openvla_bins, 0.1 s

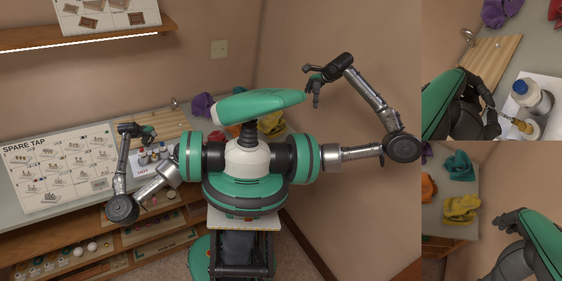R 422 -179 1021, 0 76 66, 3 -66 75, 96, tips 15 -12 123, 21 106 124, 4 106 125, -13 107 122, -28 104 102. L -295 13 1198, 1 68 73, -25 71 -66, 0, tips 17 -37 106, 19 -54 108, 6 -43 69, -9 -41 61, -21 -40 55. Base. Camera 920, 0 -75 -66

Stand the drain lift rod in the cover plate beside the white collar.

128 128 128 128 128 128 255 128 128 128 128 128 128 128 128 128 128 128 128 128 128 128 128 129 129 128 128 128 2 128 128 128 128 128 128 128 128 128 128 128 128 128 128 128 128 128 128
